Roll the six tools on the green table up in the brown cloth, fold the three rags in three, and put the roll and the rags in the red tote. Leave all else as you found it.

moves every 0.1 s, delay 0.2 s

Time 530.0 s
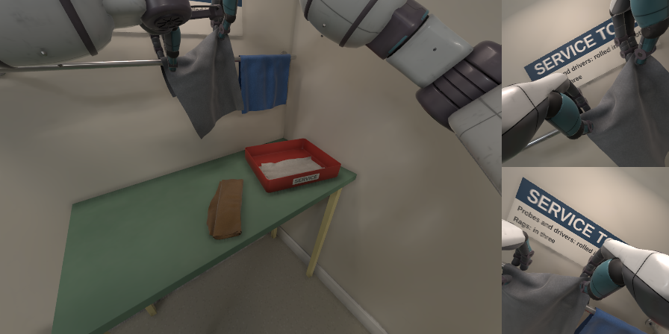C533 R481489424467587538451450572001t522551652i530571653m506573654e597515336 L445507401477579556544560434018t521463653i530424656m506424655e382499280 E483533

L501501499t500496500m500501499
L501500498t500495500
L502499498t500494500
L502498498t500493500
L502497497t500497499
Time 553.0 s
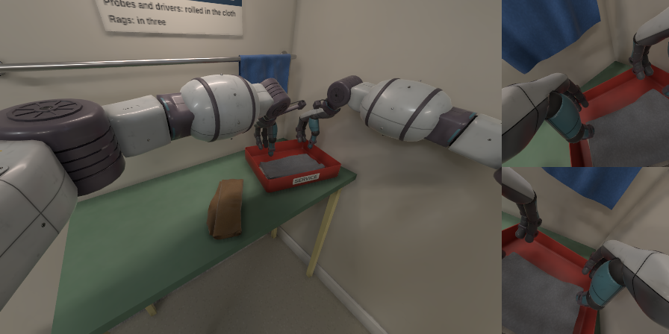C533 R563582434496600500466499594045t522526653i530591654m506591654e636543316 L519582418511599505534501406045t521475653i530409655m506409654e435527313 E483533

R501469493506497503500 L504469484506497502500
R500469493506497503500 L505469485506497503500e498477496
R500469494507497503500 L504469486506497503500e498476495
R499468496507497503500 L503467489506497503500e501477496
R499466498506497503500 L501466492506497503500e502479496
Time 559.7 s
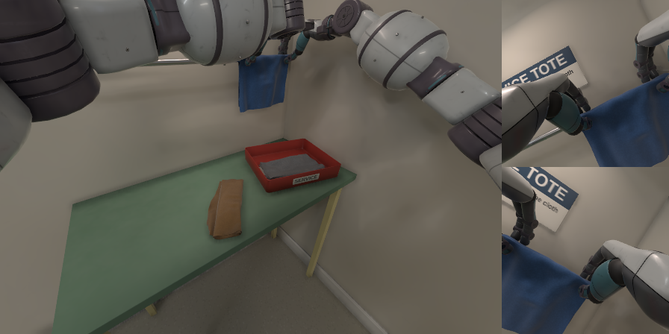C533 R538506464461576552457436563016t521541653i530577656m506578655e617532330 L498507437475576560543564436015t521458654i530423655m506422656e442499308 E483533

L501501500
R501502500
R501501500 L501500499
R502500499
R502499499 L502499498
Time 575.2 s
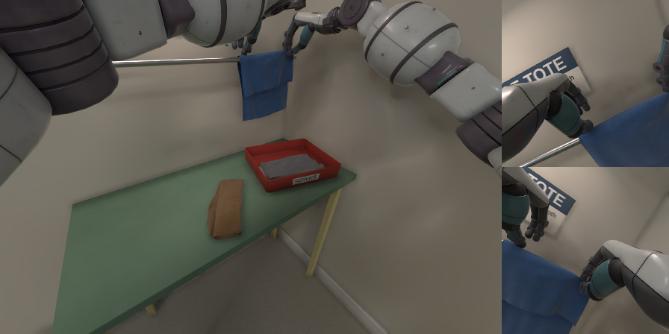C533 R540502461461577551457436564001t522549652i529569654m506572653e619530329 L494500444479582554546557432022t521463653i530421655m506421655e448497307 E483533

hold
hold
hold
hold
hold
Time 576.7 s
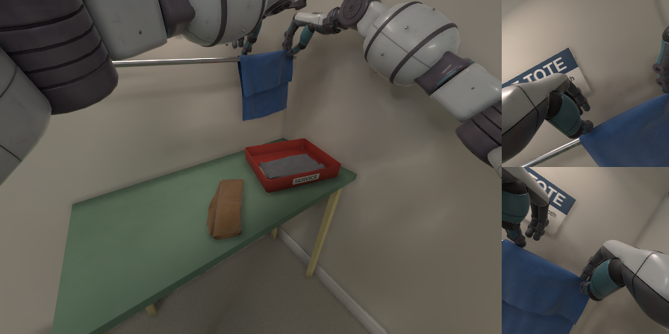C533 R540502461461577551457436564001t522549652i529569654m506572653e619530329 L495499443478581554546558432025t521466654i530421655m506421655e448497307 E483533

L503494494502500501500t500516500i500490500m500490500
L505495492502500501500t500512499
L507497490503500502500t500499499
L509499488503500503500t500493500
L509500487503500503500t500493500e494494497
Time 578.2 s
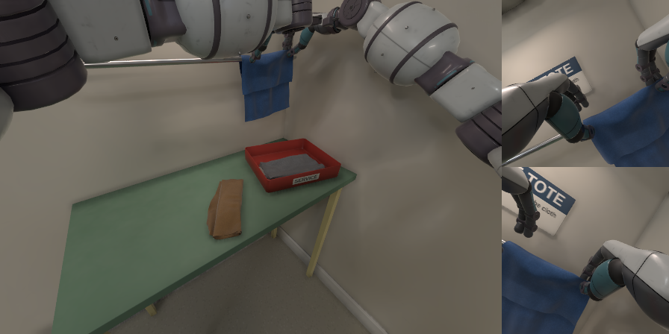C533 R540502461461577551457436564001t522549652i529569654m506572653e619530329 L500502433472572564540569440046t522476653i530409655m506409655e440496306 E483533

L497508506t500498500i500502500m500502500
L497507506t500495500i500505500m500505500
L497506506i500505500m500505500
L498505504t500495500i500505500m500505500
L499504503t500496500i500505500m500505500
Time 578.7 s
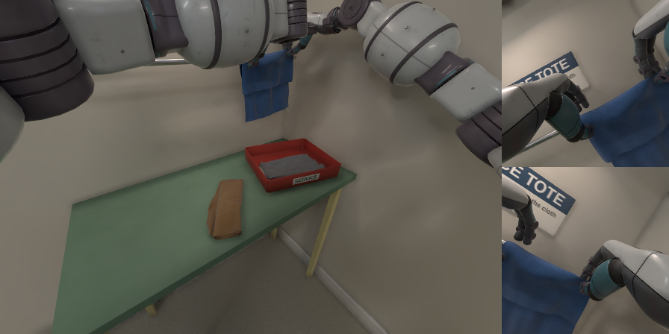C533 R540502461461577551457436564001t522549652i529569654m506572653e619530329 L499506436472572564540569440038t522472653i530413655m506413655e440499307 E483533

L499502502t500496500i500505500m500505500
Lt500495500i500505500m500505500
Lt500495500i500505500m500505500
Lt500495500i500505500m500505500
L500501500t499495500i500505500m500506500
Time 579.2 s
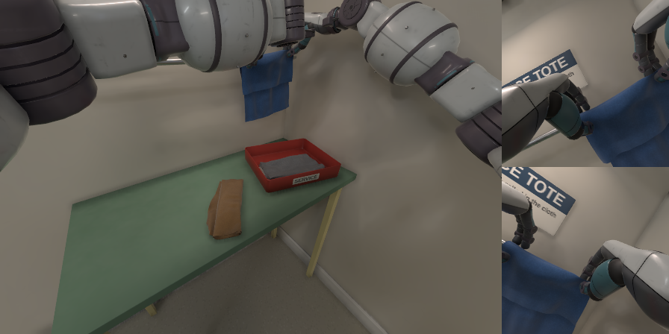C533 R540502461461577551457436564001t522549652i529569654m506572653e619530329 L499507437472572564540569440024t522465653i530421655m506421655e440500308 E483533

Lt499495500i500506500m500506500
Lt500495500i500507500m500507499
Lt500495500i500503499m500502498
Lt500494499
Lt500493499
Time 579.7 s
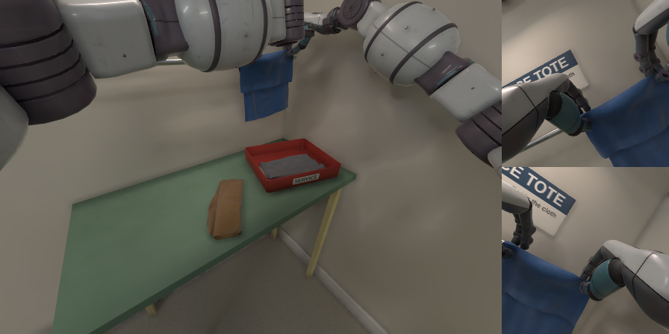C533 R540502461461577551457436564001t522549652i529569654m506572653e619530329 L498506437472571564540569440016t521459654i530423656m506423656e440500308 E483533

L501501500t500497499i499506499m500503499
L501500499t501494498i499509498m500505499
L501499499t501492497i499510497m500506498
L502499498
L502499498
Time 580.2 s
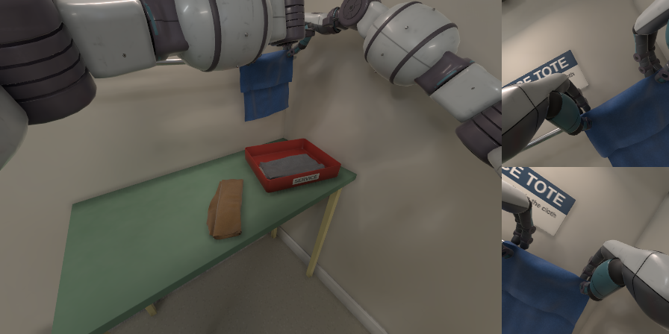C533 R540502461461577551457436564001t522549652i529569654m506572653e619530329 L499506437472572564540569440013t521457653i530424655m506423655e440499307 E483533

L501500498
L501500498
L501499498
L502499498
L502498498t500498500
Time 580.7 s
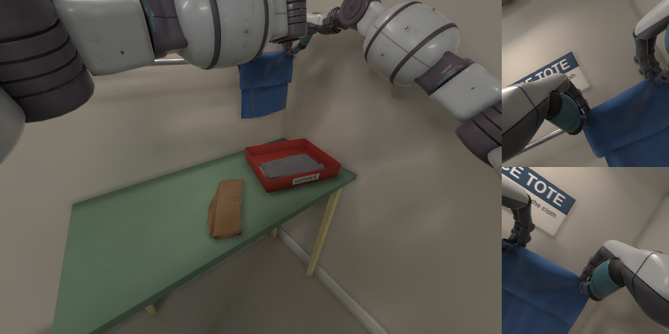C533 R540502461461577551457436564001t522549652i529569654m506572653e619530329 L499505435472572564540569440003t522452651i529430654m506426654e440499307 E483533

L502497497
L501497497
L500497497
L500497498
L501498498
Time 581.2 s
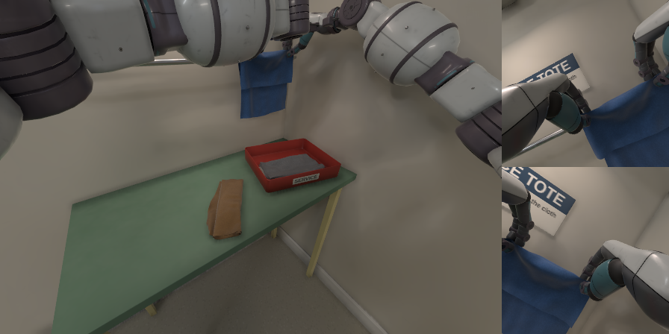C533 R540502461461577551457436564001t522549652i529569654m506572653e619530329 L500504434472572564540569440001t522451652i529431653m506427653e440498307 E483533

L501498499
hold
hold
hold
hold
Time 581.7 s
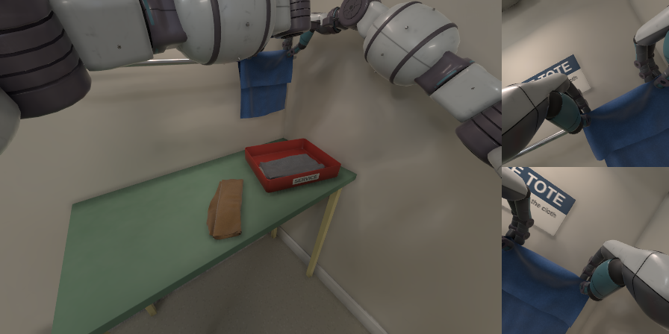C533 R540502461461577551457436564001t522549652i529569654m506572653e619530329 L500503434472572564540569440001t522451652i529431653m506427653e440498307 E483533

hold
hold
hold
hold
hold
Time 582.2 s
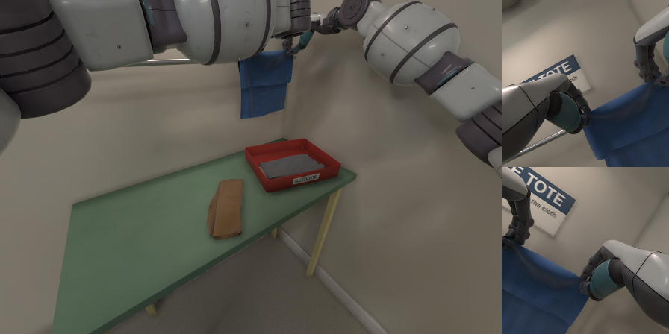C533 R540502461461577551457436564001t522549652i529569654m506572653e619530329 L500503434472572564540569440001t522451652i529431653m506427653e440498307 E483533

hold
hold
hold
hold
hold
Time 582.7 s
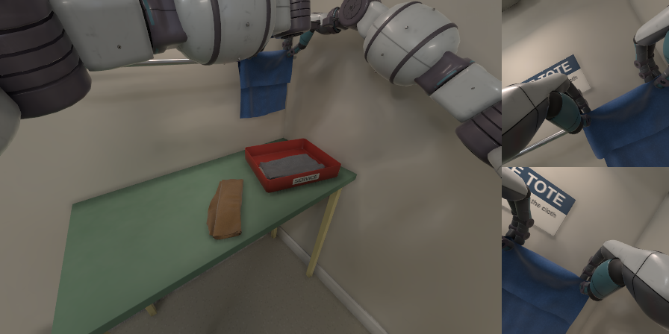C533 R540502461461577551457436564001t522549652i529569654m506572653e619530329 L500503434472572564540569440001t522451652i529431653m506427653e440498307 E483533

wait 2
R500498500 L500498499
R500495500 L501495499
R500491499 L501490499
R501487498 L501487499499500499500
R501484498 L501483499
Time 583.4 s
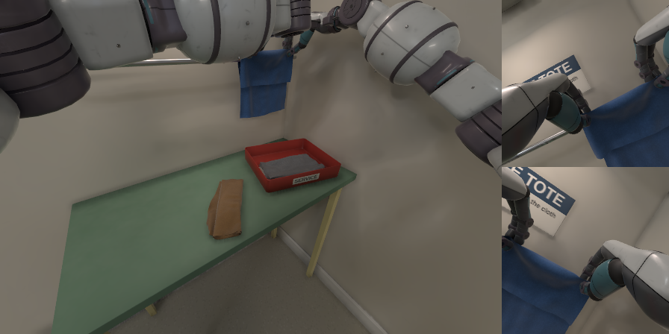C533 R540501461461577551457436564001t522549652i529569654m506572653e619530329 L500502433472572564540569440001t522451652i529431653m506427653e440497307 E483533

R501481498501500501500 L501482499499500499500
R501481498e498490500 L501481499499500499500
R501481498e498489499 L501480500498500499500
R501480498 L502479499
R501481497 L502480498
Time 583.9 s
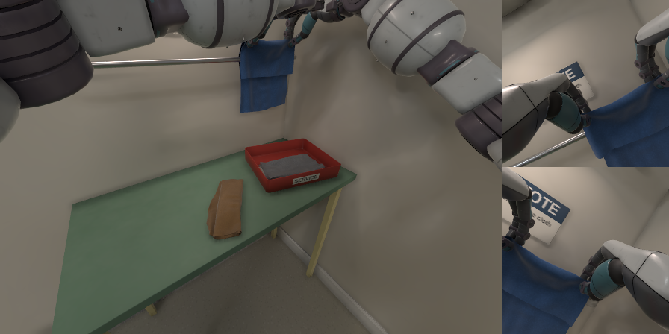C533 R541493460461576552458435563001t522549652i529569654m506572653e617525329 L501493433473574562541567438001t522451652i529431653m506427653e443493305 E483533

R503481497501500500500 L503481497500500499500e508488496
R503481495 L503481496
R505481493 L505480493500500500500
R505480492 L505481492
R506481491 L506481491
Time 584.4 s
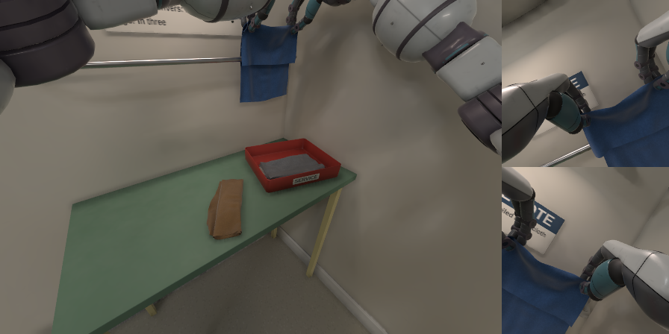C533 R541483458461576552457435563001t522549652i529569654m506572653e615522329 L502483432474575561542566438001t522451652i529431653m506427653e446489304 E483533

R506482491501500501500e505491496 L506482491
R506482491 L506482491
R507481491 L507482491
R506481491 L507481490
R506482491 L506482491
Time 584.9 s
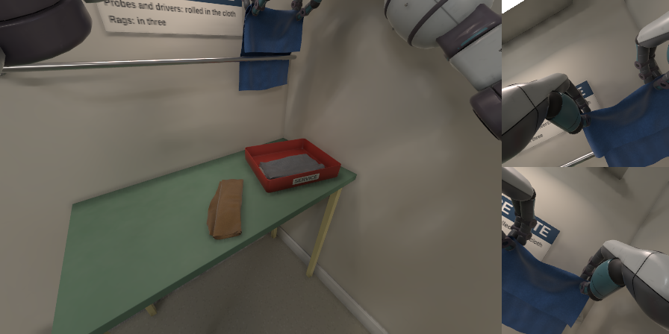C533 R544474454460575553458434562001t522549652i529569654m506572653e617517328 L505474427474575561542566438001t522451652i529431653m506427653e449484302 E483533

R506483490 L505484491e505489494
R508486490 L506486490
R508490489499501500500 L507489489
R509493487 L508493488499501500500
R509497486499501499500 L508497488
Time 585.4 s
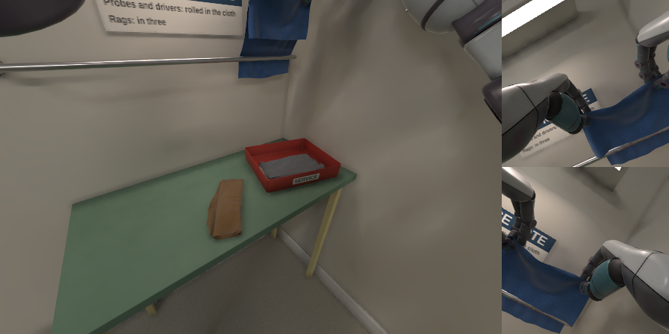C533 R548464449460575553458434562001t522549652i529569654m506572653e619513326 L509464422474574561542566438001t522451652i529431653m506427653e452479299 E483533

R510499486498502498500e513496491 L508498487498501499500
R509499485 L509500487498501499500
R509499484498501499500 L508499487498501499500
R510500485498501499500 L509500487498502499500
R510500486498501499500 L508500487498502498500
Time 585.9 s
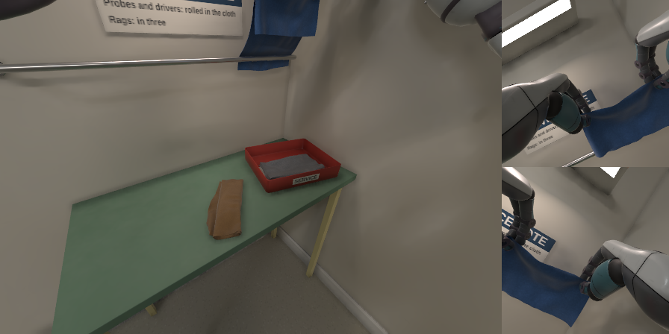C533 R553463441463577552459436565001t522549652i529569654m506572653e625514322 L513463415476576560541564435001t522451652i529431653m506427653e451477298 E483533

R510500485498501499500 L508500487498501498500
R509499485498501499500 L508500487498501499500e499495496
R509499485498501499500 L509499487498501499500
R510500485498501498500 L508499487498501499500
R509502486497501498500e511497491 L508502488497502499500e499495497
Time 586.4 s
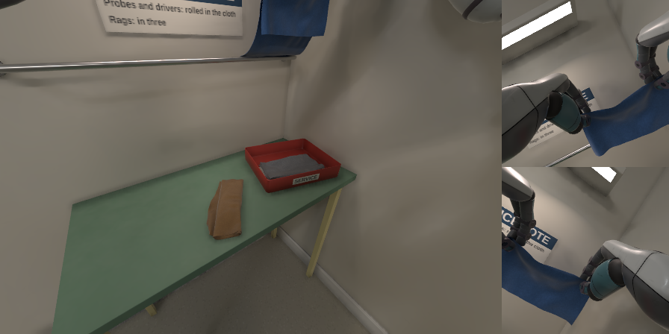C533 R558463433465579551459439568001t522549652i529569654m506572653e631514317 L518463408479578559541561432001t522451652i529431653m506427653e449475296 E483533

R508505487496502498500 L507505490496502498500e497493495
R507509489495502498500 L505509492495502498500e497493495
R505513490495502497500 L503513494495502497500e495496497
R503519493494502497500 L502518496494502497500
R503522494493502497500 L501522497493503496500
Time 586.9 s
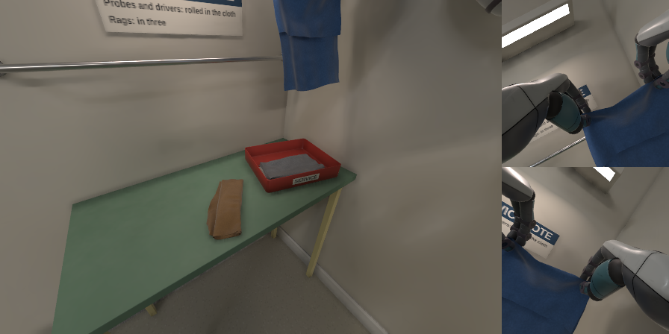C533 R562466426469583547460444572001t522549652i529569654m506572653e635514314 L521466403483582554540556428001t522451652i529431653m506427653e448473295 E483533

R503523495492503496500 L501523498492503496500
R503522494492503496500 L500522498492503496500e492503501
R502520493493502496500 L501521497493503496500e493497498
R503521492493502496500 L501520496493502496500e493500499
R503521492493502496500 L501522497493502496500e494507504
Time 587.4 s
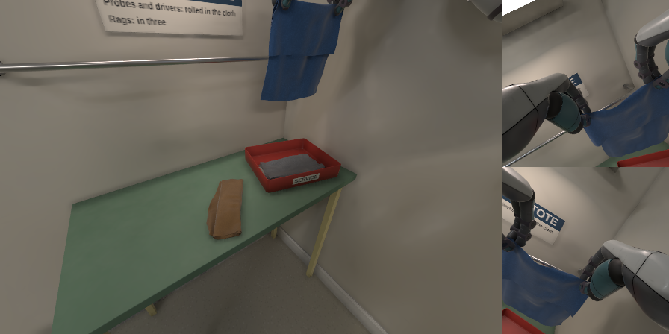C533 R564477422477590537460456581001t522549652i529569654m506572653e638515312 L522477400491589544540544419001t522451652i529431653m506428653e443475296 E483533

R504523495493503496500 L501523499493503497500
R503523496493503497500 L501523499493503497500
R502522496493502497500 L501522499492502497500
R502522496493502497500 L501522499493502497500e496510505
R503522497493502497500 L501522499493502497500e496504502
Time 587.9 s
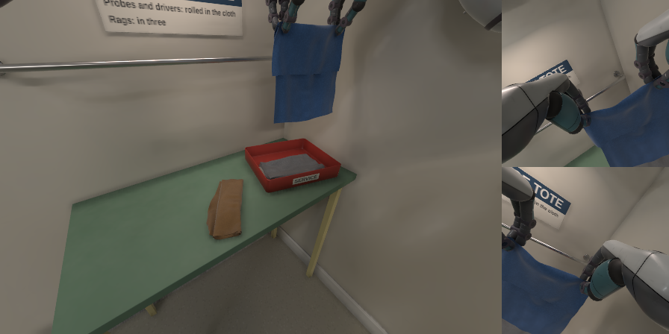C533 R566488419483594528461467586001t522549652i529569653m506572653e639517311 L523488399498594535538533414001t522451652i529431653m506428653e441479298 E483533

R503523497493501497500 L501523500493502497500e496500499
R502522497493501497500 L501522501493502497500e497502501
R502523498493502497500 L501522500493501497500
R502522498493502497500 L501523500493501497500
R502523498493502497500 L501523500494502497500
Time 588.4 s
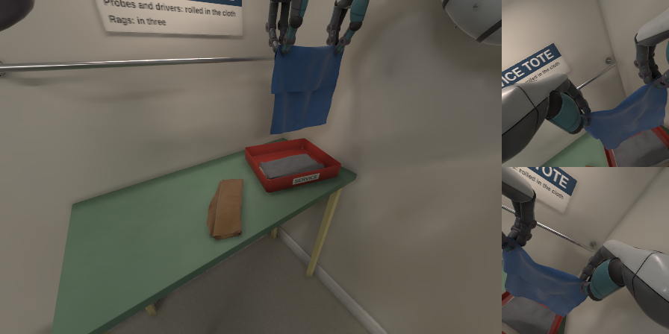C533 R568501416489598516463481591001t522549652i529569653m506572653e640519311 L524501398504598521537518409001t522451652i529431653m506428653e438483300 E483533

R502523498493501497500e500501500 L501523501494502498500
R502523497493501497500 L501523500493502498500
R502522497493502498500 L502523500493502497500e498512505
R503522498494502498500 L502522500493502497500
R503522498494502497500 L501522500494501497500
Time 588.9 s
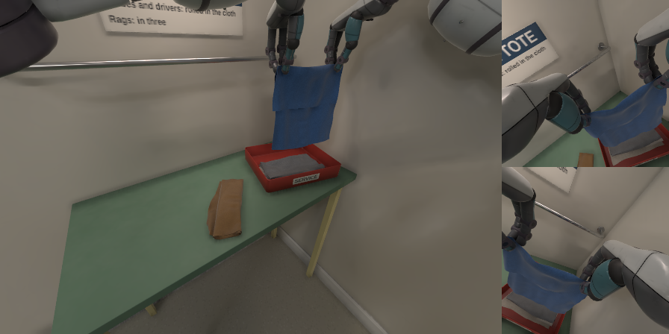C533 R569512415494600505465493593001t522549652i529569653m506572653e640520311 L525512397508599511535507407001t522451652i529431653m506428653e437489303 E483533

R502520498494501497500 L501521500494501498500
R501518498495501498500 L501517501495501498500e499504501
R501513499496501499500 L501512500496501498500e500499500
R501508499497501499500 L500507499
L500503499
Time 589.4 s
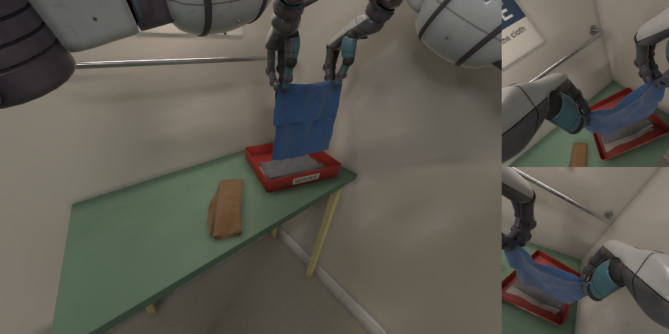C533 R570523413498600495467505594001t522549652i529569653m506572653e640522312 L526523397513599499532495406001t522451652i529431653m506428653e437494305 E483533

R500501499
hold
hold
hold
hold
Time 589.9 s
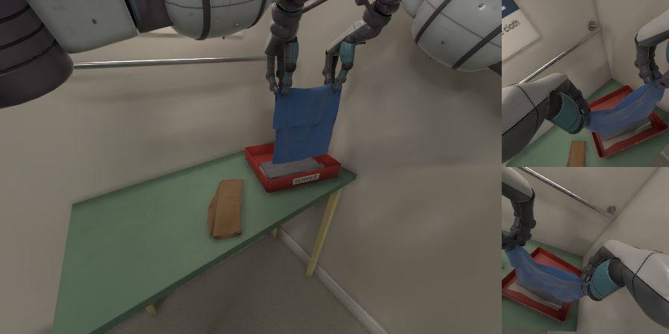C533 R570525413499600492468507595001t522549652i529569653m506572653e639522312 L526525397514599498532493406001t522451652i529431653m506428653e436495305 E483533

hold
R500499500
hold
hold
hold
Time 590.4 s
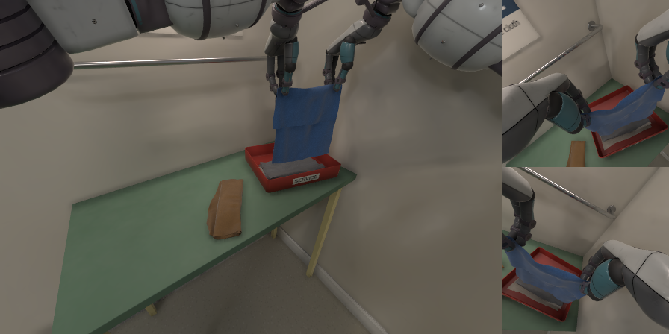C533 R571525413499600492468507595001t522549652i529569653m506572653e639522312 L526525397514599498532493406001t522451652i529431653m506428653e436495305 E483533

hold
hold
hold
hold
hold
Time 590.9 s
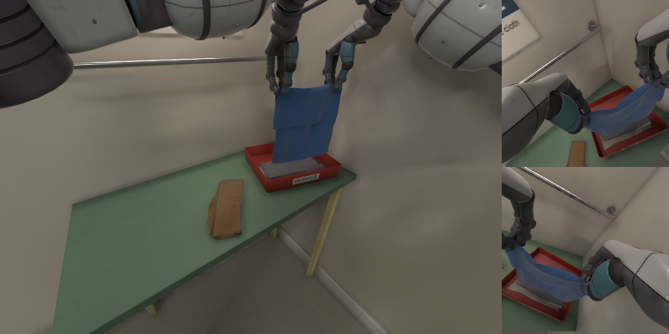C533 R571525413499600492468507595001t522549652i529569653m506572653e639522312 L526525397514599498532493406001t522451652i529431653m506428653e436495305 E483533

hold
hold
hold
hold
hold
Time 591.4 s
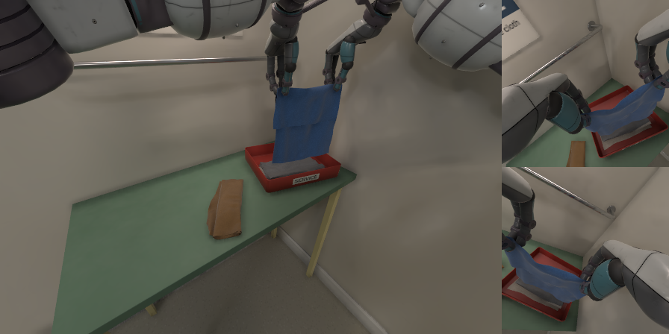C533 R571525413499600492468507595001t522549652i529569653m506572653e639522312 L526525397514599498532493406001t522451652i529431653m506428653e436495305 E483533

hold
R499501499 L500502499
R499503498 L500503499
R499506497 L499506497
R499508496 L499508496
R499510494 L499510494
R499511493 L498511494
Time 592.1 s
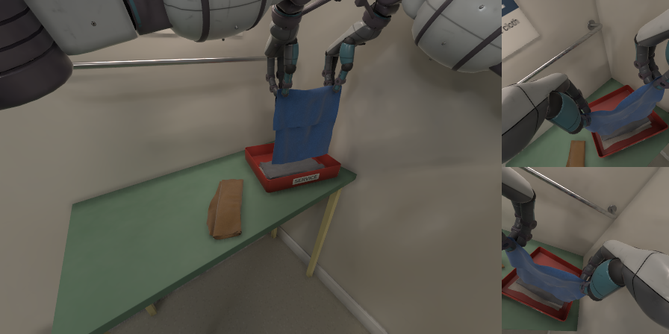C533 R570527412499600492468507595001t522549652i529569653m506572653e640523311 L526527396514599498532493406001t522451652i529431653m506428653e435496305 E483533

R499512493 L498512494
R498512495 L498512494499500500500
R498511496 L499511495
R499510497 L499511498
R499510499e503500496 L499510500
